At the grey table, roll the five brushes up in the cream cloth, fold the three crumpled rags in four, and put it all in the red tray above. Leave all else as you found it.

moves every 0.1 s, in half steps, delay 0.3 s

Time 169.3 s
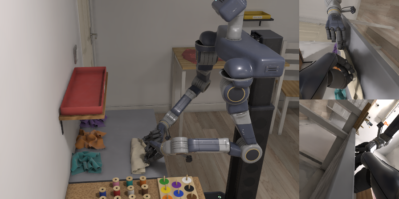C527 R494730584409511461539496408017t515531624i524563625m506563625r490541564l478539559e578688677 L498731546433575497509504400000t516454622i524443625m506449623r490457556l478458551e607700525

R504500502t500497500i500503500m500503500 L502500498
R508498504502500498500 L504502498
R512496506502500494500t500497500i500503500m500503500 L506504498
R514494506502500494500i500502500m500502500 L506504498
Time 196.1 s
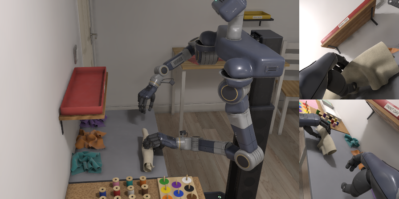C527 R497708629489598486437483424040t514519624i524574625m506574625r490540566l478539560e573639705 L499726566417555493554584505035t515478624i521427625m504429625r488431622l473432609e604699511

L520504500500500486500
L518504500502500486500
L518504500502500486500
L520506500502500486500
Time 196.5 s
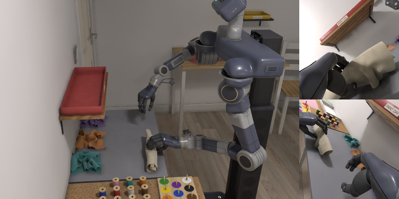C527 R497708629489598486437483424040t514519624i524574625m506574625r490540566l478539560e573639705 L504727566421561493561579505035t515478624i521427625m504429625r488431622l473432609e607698509

L518506500502500486500
L512502500
hold
L502498498500500500500
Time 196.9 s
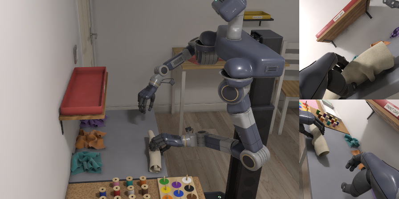C527 R497708629489598486437483424040t514519624i524574625m506574625r490540566l478539560e573639705 L508729567429570494569572506035t515478624i521427625m504429625r488431622l473432609e609697508

hold
hold
L500502498502500490500
L498504498502500480500
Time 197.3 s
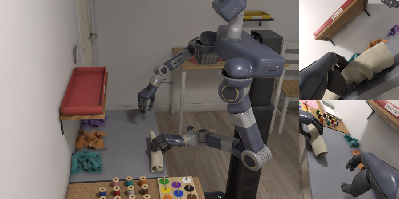C527 R497708629489598486437483424040t514519624i524574625m506574625r490540566l478539560e573639705 L509729567430571494571570506035t515478624i521427625m504429625r488431622l473432609e610697508

L500502498502500476500
L500502498502500476500
L498504498502500476500
L498504500504500476500
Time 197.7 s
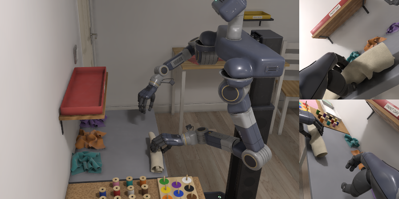C527 R497708629489598486437483424040t514519624i524574625m506574625r490540566l478539560e573639705 L509730567436577495576564507035t515478624i521427625m504429625r488431622l473432609e610697509

L498502500504500476500
L496502498502500476500m500505499
L494504498502500476500
L494504498502500476500
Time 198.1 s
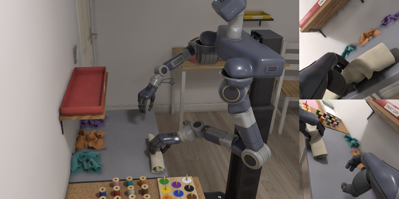C527 R497708629489598486437483424040t514519624i524574625m506574625r490540566l478539560e573639705 L509731567451587496587549508035t515478624i521427625m504429625r488431622l473432609e610697512

L494504498502500476500r500503500
L494504498504500478500
L498502498502500486500
hold
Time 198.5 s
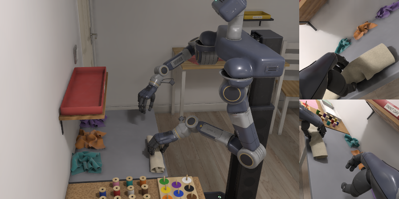C527 R497708629489598486437483424040t514519624i524574625m506574625r490540566l478539560e573639705 L508733567468595497594532508035t515478624i521427625m504429625r488431622l473432609e606699515

hold
hold
L502500498502500498500
L500500498
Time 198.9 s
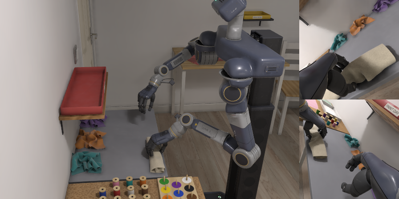C527 R497708629489598486437483424040t514519624i524574625m506574625r490540566l478539560e573639705 L508733567479598498597521508035t515478624i521427625m504429625r487431622l473432609e603701517

L500498498500500498500
Lt501490498i500505499m500503499r500501499l500498500
L502498500500500498500t500498500i501500500m500499500r500496500l500493500
Lt500503500i500497500m500496500r500493500l500491500
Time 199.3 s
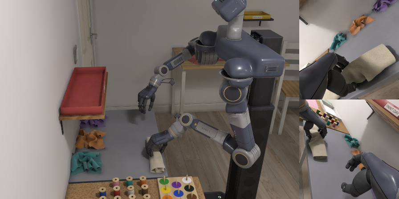C527 R497708629489598486437483424040t514519624i524574625m506574625r490540566l478539560e573639705 L508733567480598499598520508035t515478624i521427625m504429625r487431622l473432609e603701517

L502500498502500498500t500505500i500497500m500495500r500493500l500492500
Lt500507500i500495500m501493500r500493500l500493500
L502498498500500498500t500504500i500497500m500497500r500496500l500497500
Lt500505500i500495500m500496500r500495500l500495500
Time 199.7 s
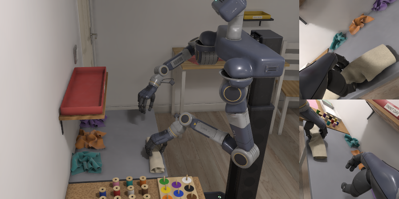C527 R497708629489598486437483424040t514519624i524574625m506574625r490540566l478539560e573639705 L508733567482598498598518508039t515480624i521425625m504426625r487426622l473424609e602701518

L500498498500500498500i500497500
Lt500506500i500495500m500495500r500495500l500496500
L500498498500500498500t500503500i500497500m500497500l500497500
L502498500500500498500t500506500i500495500m500494500r500494500l500496500
